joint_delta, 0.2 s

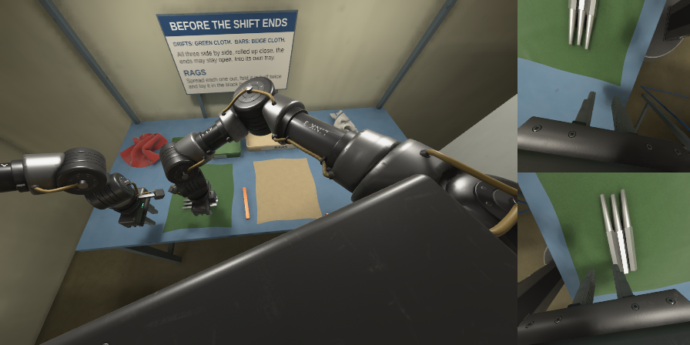R joints 82 -11 -112 88 -69 -7 116, 413 54 46, 1 0 -100, 95 -30 1, 30. L joints 94 32 -125 114 -59 -10 61, 443 243 75, 0 0 -100, -95 30 0, 30. Torso joints 842. Base. Head -23 57. Camera 114 -28 675, 50 -21 -84, -39 -92 0

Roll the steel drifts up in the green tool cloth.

R491514506568488472550497 L462462506502505467539497 B500500500 E501500
